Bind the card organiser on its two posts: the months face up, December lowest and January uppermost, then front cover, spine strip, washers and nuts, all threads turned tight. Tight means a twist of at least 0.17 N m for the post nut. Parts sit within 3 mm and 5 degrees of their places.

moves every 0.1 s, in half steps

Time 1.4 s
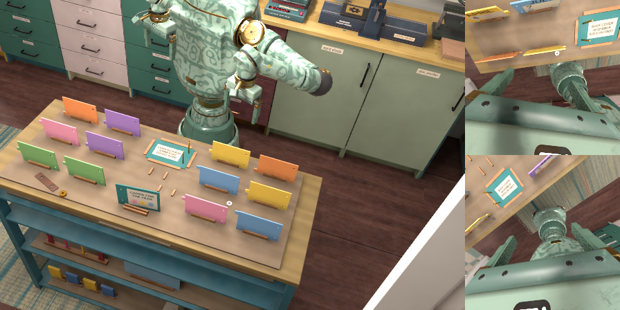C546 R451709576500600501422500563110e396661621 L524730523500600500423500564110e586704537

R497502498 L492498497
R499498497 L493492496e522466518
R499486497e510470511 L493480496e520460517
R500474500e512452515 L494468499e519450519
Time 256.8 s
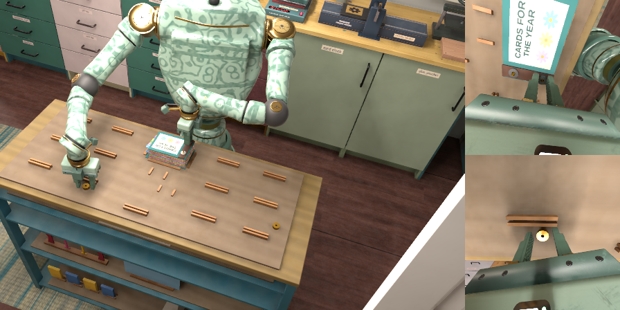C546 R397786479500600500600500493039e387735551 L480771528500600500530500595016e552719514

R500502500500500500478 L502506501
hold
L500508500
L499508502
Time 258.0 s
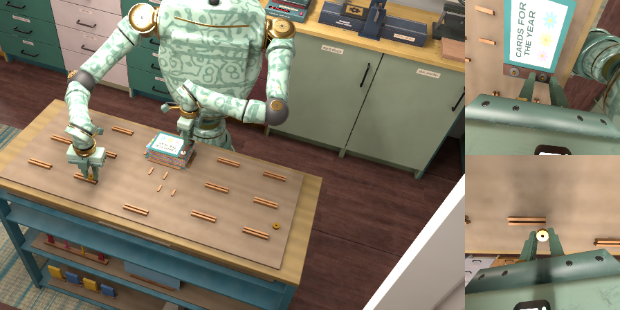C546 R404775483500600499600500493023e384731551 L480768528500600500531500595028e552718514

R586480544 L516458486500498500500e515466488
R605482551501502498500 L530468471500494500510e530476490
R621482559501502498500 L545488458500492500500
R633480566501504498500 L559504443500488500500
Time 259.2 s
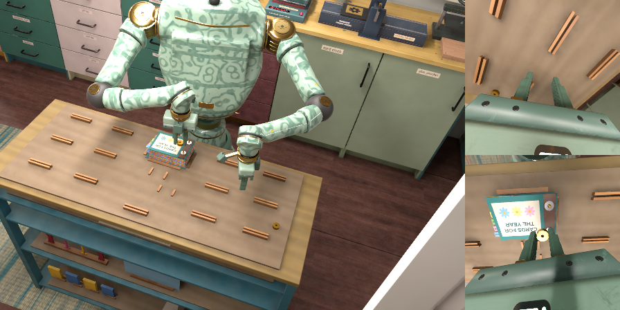C546 R474764518500600500599500488023e405728532 L529771481500600501500499600038e590716521

R528510515 L600520400498480499500
R511508505 L594520406498482499500
R503506502 L582518417498484499500
L571514428497486501500
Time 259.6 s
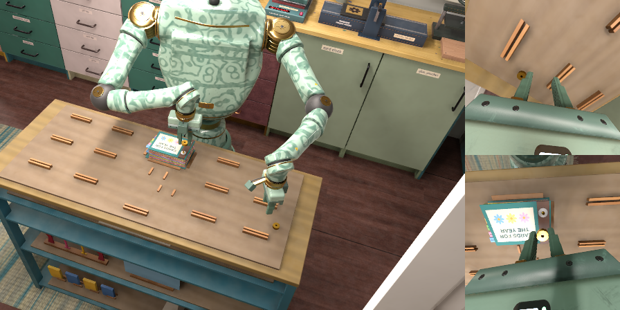C546 R478766520500600500599500487023e409729531 L552775458500600501484499599038e589716521

L554510444497488501500
L541510457498492499500
L522506472498496499500
L508504486
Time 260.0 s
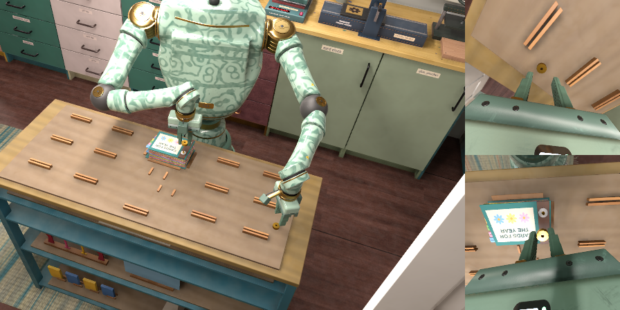C546 R478766520500600500599500487023e408730531 L560777450499600501479499598038e584715518

hold
L498500499
R500502500
hold
hold
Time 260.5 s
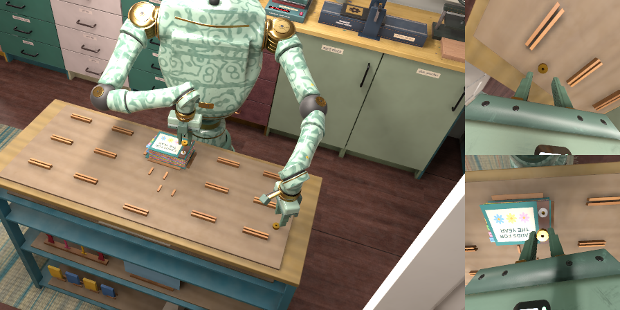C546 R478766520500600500599500487023e408730531 L560776450500600500479500598038e584714518

hold
hold
R500504496
R499506490
R496508483
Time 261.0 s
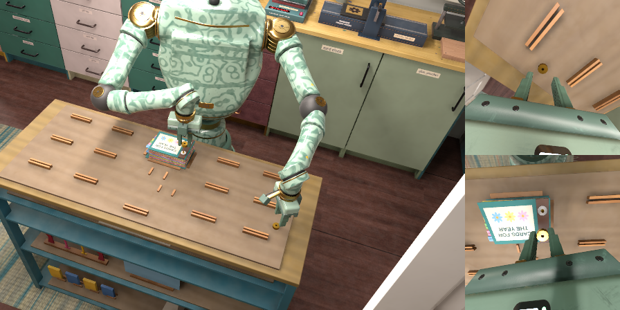C546 R478766518501600500599499487023e409730531 L560776450500600500479500598038e584714518

R496510481
R497512482
R499510487499500502500
R500510493
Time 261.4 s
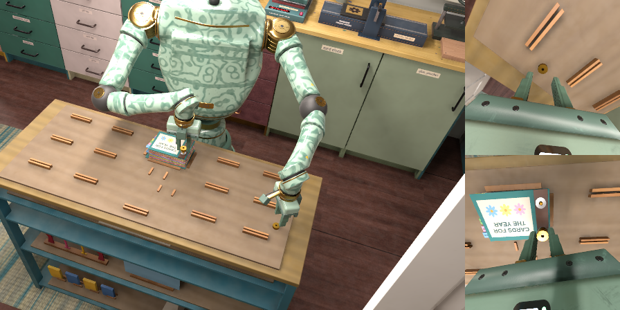C546 R477768515500600500599500487023e409731532 L560776450500600500479500598038e584714518

R499512497500500500500
R499514502
R499514502
R500510500e504510505
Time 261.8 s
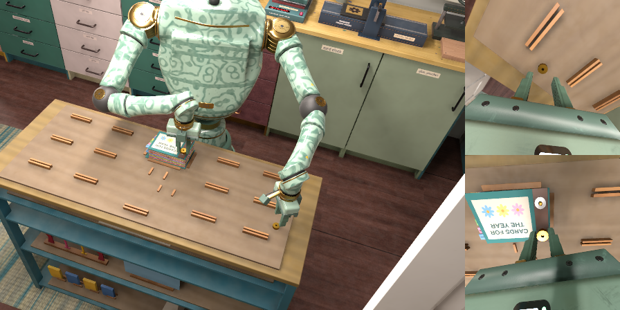C546 R477771515500600500599500487023e409733533 L560776450500600500479500598038e584714518

R500506500
hold
hold
hold
R502504501500512500500
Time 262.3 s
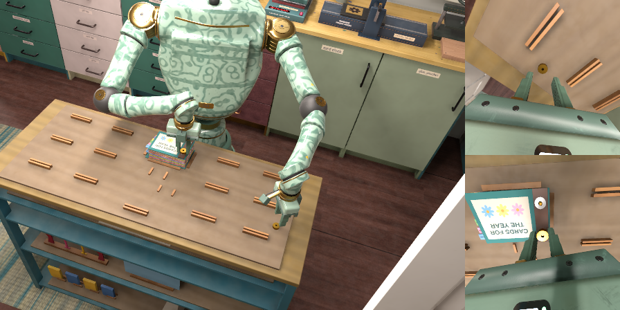C546 R477771515500600500599500486023e410734534 L560776450500600500479500598038e584714518

R502504501500530500500
R500504500500554500500
R500504500500580500500
R500504500498594499500
